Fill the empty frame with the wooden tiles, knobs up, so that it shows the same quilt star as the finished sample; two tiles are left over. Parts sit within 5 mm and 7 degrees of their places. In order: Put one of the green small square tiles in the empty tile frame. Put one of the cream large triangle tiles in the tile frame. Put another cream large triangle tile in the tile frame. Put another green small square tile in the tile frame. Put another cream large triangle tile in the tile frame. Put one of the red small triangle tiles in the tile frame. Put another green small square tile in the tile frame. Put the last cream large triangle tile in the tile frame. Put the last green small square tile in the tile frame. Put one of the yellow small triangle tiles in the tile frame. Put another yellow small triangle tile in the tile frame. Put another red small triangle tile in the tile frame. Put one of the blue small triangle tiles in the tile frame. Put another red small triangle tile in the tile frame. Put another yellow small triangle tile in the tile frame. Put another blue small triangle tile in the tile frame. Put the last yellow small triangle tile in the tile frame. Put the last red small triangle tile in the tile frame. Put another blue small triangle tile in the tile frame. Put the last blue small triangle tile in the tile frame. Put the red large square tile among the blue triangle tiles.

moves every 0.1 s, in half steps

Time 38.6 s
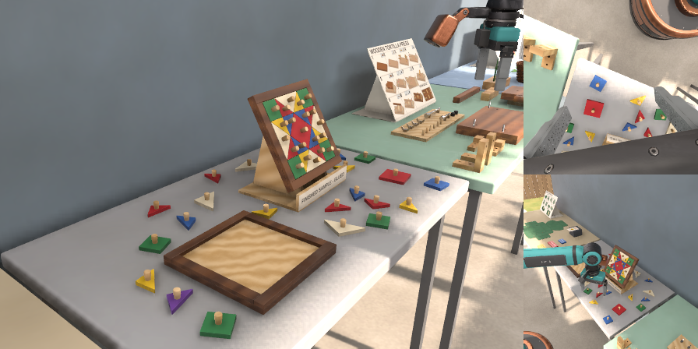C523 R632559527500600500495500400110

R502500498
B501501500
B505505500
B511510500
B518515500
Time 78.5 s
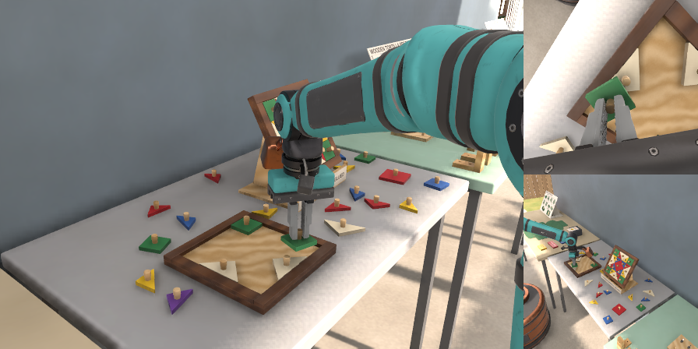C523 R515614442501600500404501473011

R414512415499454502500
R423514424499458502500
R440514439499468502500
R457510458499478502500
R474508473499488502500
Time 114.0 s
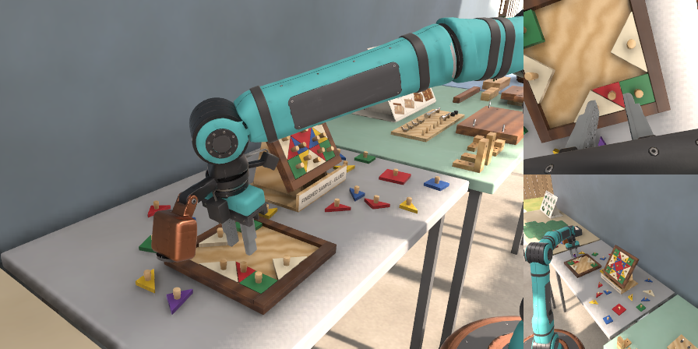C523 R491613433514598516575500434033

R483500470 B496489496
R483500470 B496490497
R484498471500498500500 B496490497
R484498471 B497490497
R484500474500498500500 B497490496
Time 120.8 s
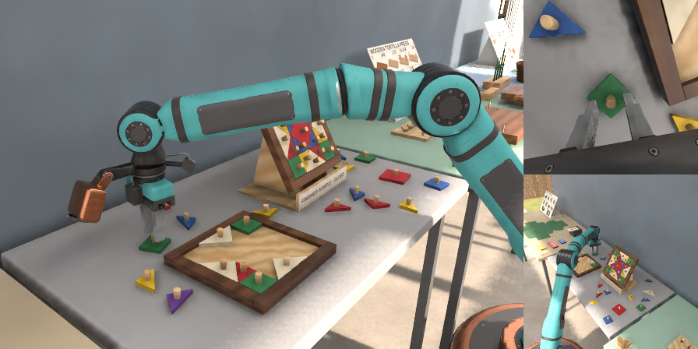C523 R444626464500600500566500425033

R503516500
R503508500
hold
hold
R502498501500500500466
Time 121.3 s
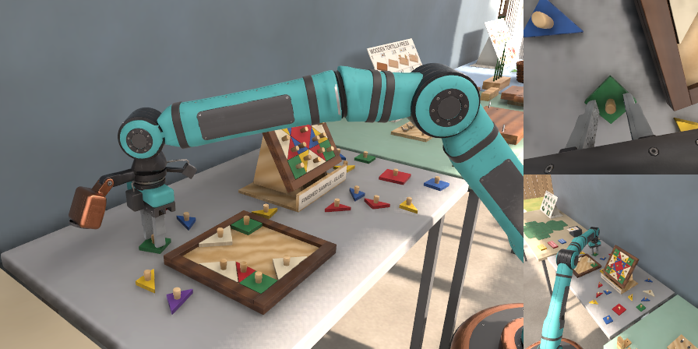C523 R445629464500600500566500425033

hold
hold
hold
R503496500
R503486500
R503472500
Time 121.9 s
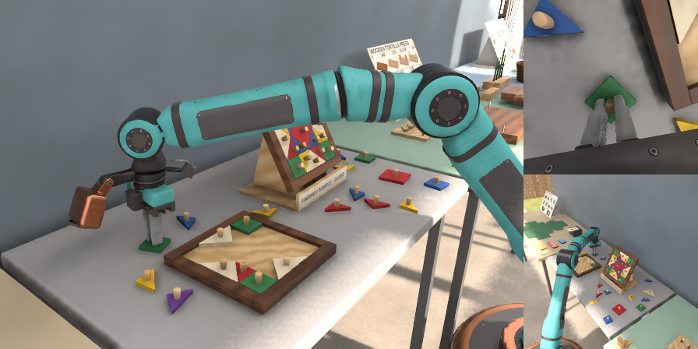C523 R444628464500600500566500425011

R511454496500504500500
R520442489500508500500
R540440479500516500500
R558448465500524500500
R580464452500532500500
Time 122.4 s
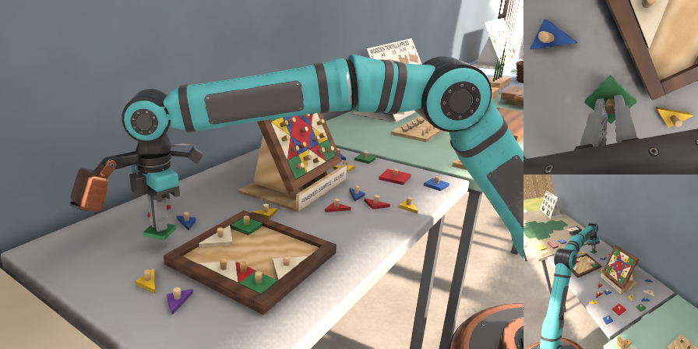C523 R449618461500600500560500420011

R593478442500538500500
R594492443500538500500
R582500451500534500500
R562506462500526500500
R542506475500518500500
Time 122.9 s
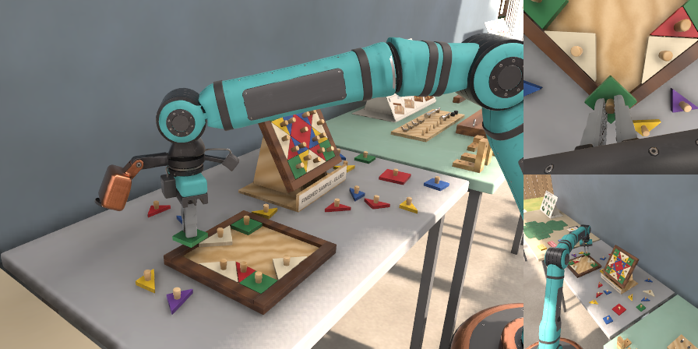C523 R466616450500600500538500408011

R524502488
R513500494
hold
hold
hold
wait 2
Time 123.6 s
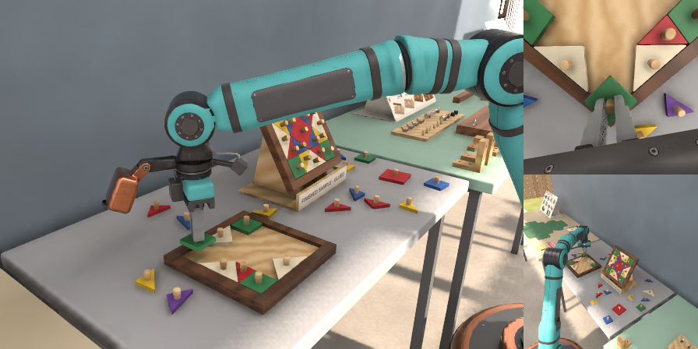C523 R469617448500600500534500406011

R502496501
R501496503
hold
hold
hold
R503510499
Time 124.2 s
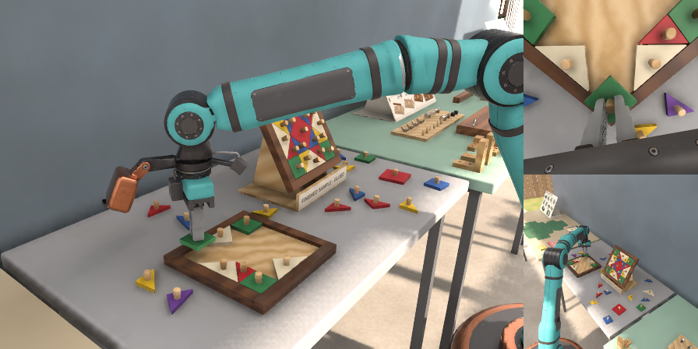C523 R469617449500600500534500406011

R503522499
R501534498
R500536500
R500530500
R502522501
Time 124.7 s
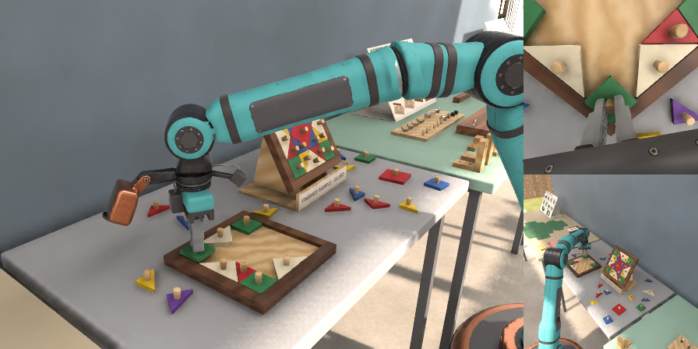C523 R469623448500600500534500406011

R500514500
R502510501
R502506501
hold
R502500501
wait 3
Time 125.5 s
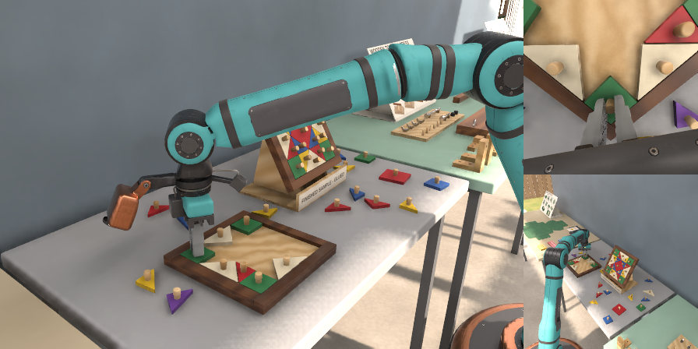C523 R469625448500600500534500406011

R502500501500500500511
hold
hold
hold
R502494501
R502476501
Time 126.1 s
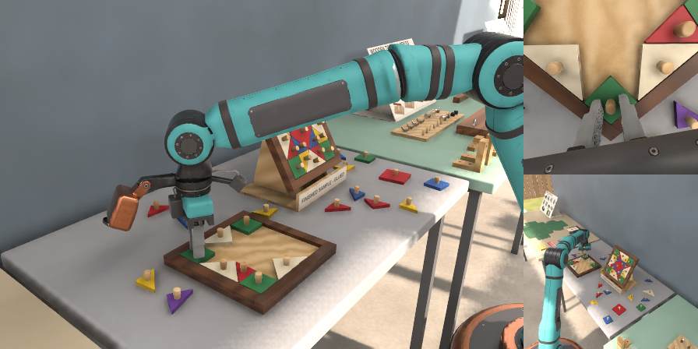C523 R469625448500600500534500406022

R501458503499500502512
R500448511
R497450525500498500500
R492460550500496500500
R487466576501492498500
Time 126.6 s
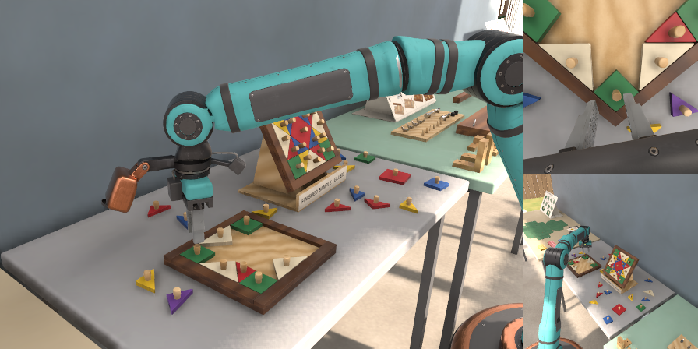C523 R468617452500600500535500406034

R481476606500490500500
R479482625501486498500
R476490639500486500500
R475494644501484498500
R476496645501484498500
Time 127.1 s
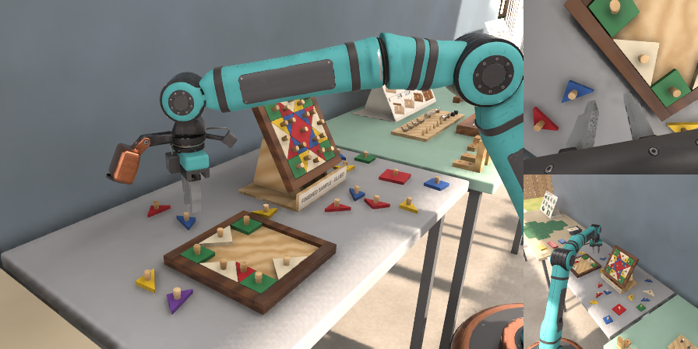C523 R463613476501600500543499410034

R479498645501484498500
R481500646502486501500
R487498645502486501500
R495498647502486501500
R504498646501486498500
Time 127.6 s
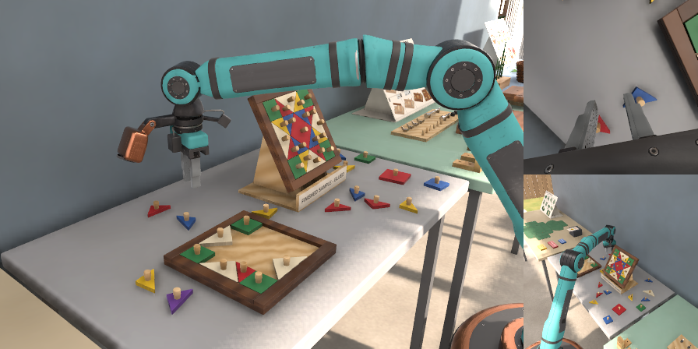C523 R459613506501600500553500415034

R518498645501486498500
R532494641500488500500
R550496636502490501500
R564496631502492501500
R575498627
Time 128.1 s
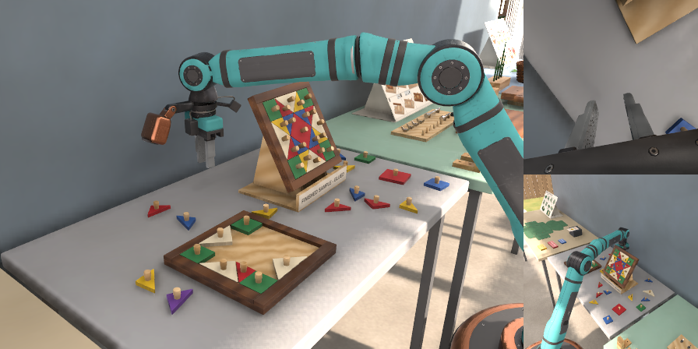C523 R466613535501600500560500420034

R582498624500496500500
R587498620
R591500615
R592500612
R596500611502502501500
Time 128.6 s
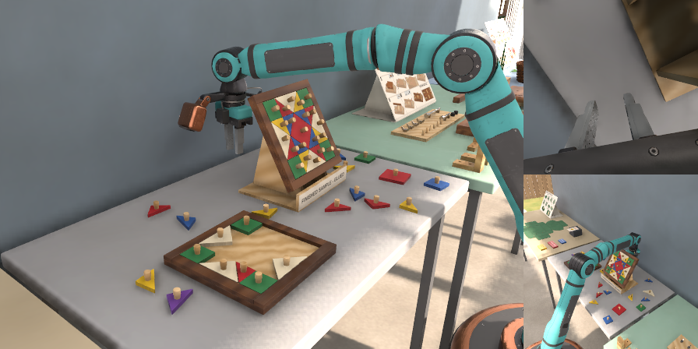C523 R483613560501600500562499421034

R597502609502506501500
R603500605502510501500
R607498600500516500500
R613500593500522500500
R618502586500530500500
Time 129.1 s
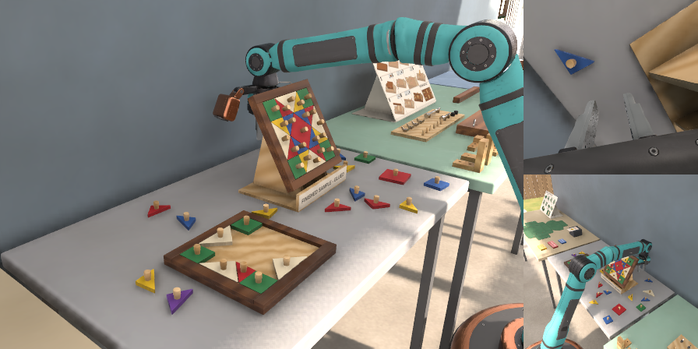C523 R504613582500600500555500417034

R622512580500534500500
R625520575500538500500
R624528570500540500500
R615532560500538500500
R599534550501534498500
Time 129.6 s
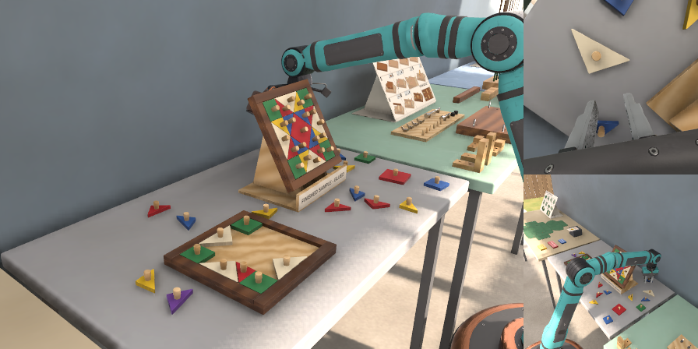C523 R529617598500600499531499405034

R573530535503524499500
R550522522502516499500
R526510510502508500500
R513504505
hold
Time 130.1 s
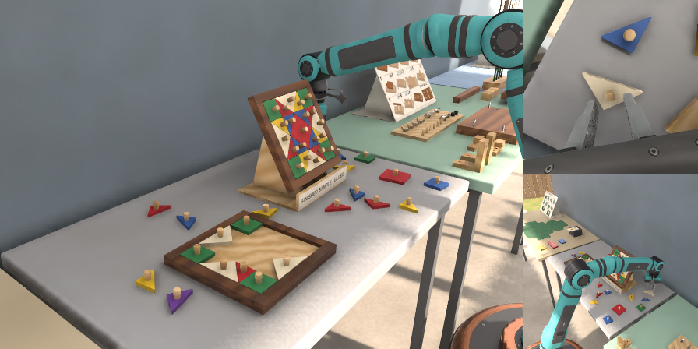C523 R539622603500600500519500402034

hold
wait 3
R501500496
R499500496
hold
hold
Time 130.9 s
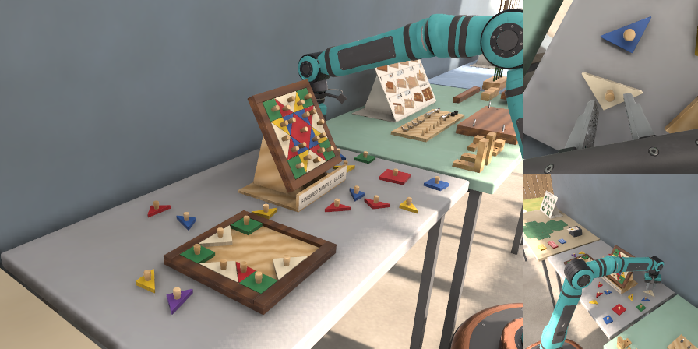C523 R539622603500600500519500402034

hold
R502510498
R504520501
R506530501
R504530501
R502524498
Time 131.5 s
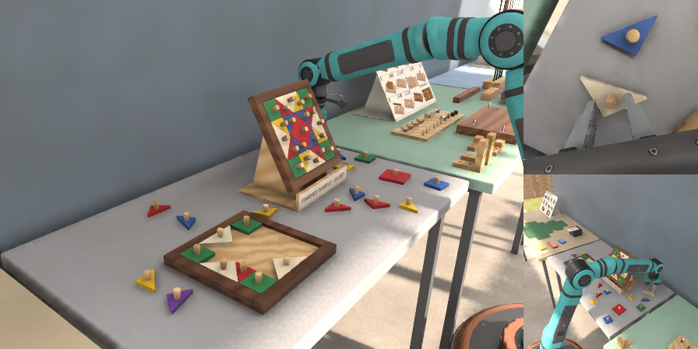C523 R540627603500600500519500402034

R502516498
R500508498
hold
R500500498
R502498498500500500466
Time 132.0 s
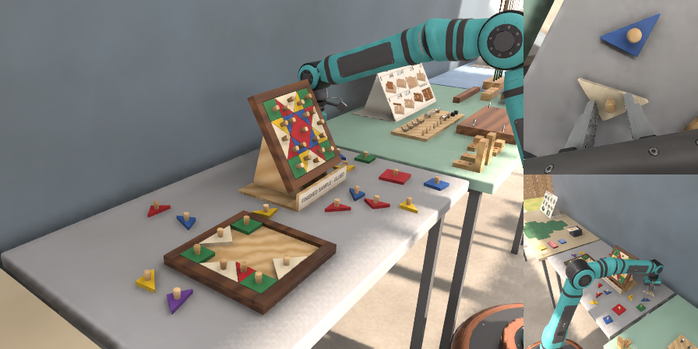C523 R540629603500600500519500402034

R502498498
hold
hold
R500498498
R500486498
R502472498
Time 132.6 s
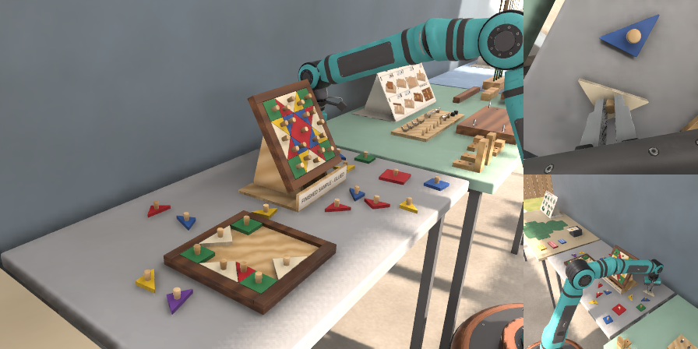C523 R540628603500600500519500402011

R511450498
R525438497
R550434494500500502500
R575438492500498502500
R602448488499496504500
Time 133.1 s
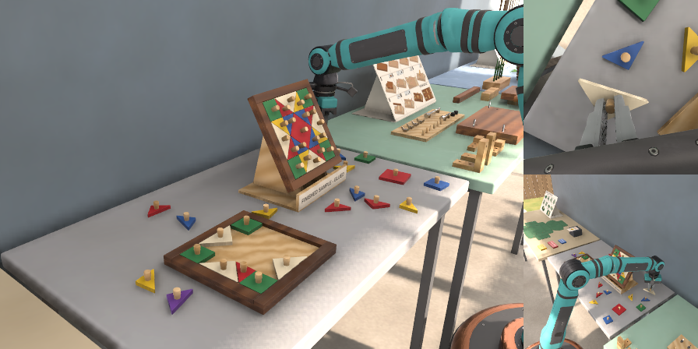C523 R548616602499600500520500402011

R622460482499494504500
R632472475499492504500
R635480464500488502500
R627486447500480502500
R617488428498472501500
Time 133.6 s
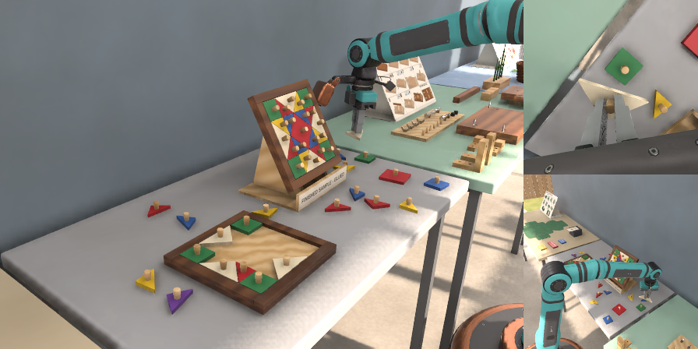C523 R575611596496600499529500404011

R593490408498464501500
R565492391497458501500
R528494378499454502500
R499496369499454502500
R469500369500456500500
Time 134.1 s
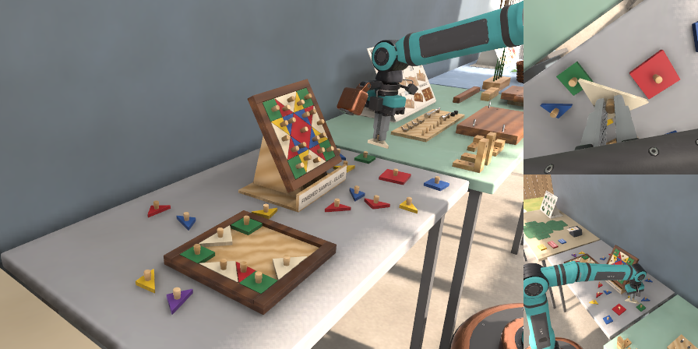C523 R584609573495600497556500417011

R450502370498458499500
R436502374498462499500
R429504376498464499500
R425502378500468500500
R421504382500468500500
